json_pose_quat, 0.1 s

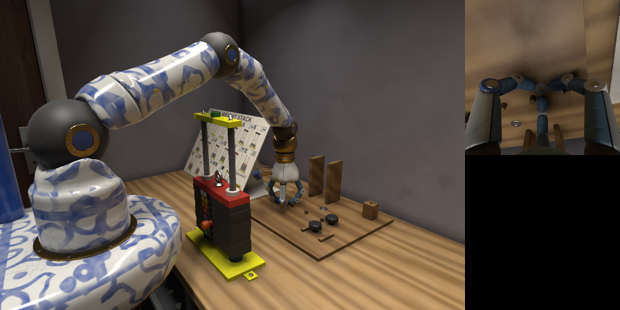R 622 128 9, 1 -1 -100, 74 67 0, 25, tips 0 -20 132, 18 10 132, -18 10 132. Base. Camera 31 -518 431, 51 81 -28, 84 -54 -3
{"arm": {"position": [0.622, 0.128, 0.009], "rotation": [0.005, 0.403, 0.915, -0.001], "gripper": 0.025, "thumb": [0.000, -0.020, 0.132], "index": [0.018, 0.010, 0.132], "middle": [-0.018, 0.010, 0.132]}, "base": [0.000, 0.000, 0.000]}

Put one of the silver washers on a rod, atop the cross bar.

{"arm": {"position": [0.622, 0.127, 0.005], "rotation": [0.004, 0.404, 0.915, -0.001], "gripper": 0.018, "thumb": [0.000, -0.017, 0.132], "index": [0.014, 0.008, 0.132], "middle": [-0.014, 0.008, 0.132]}}
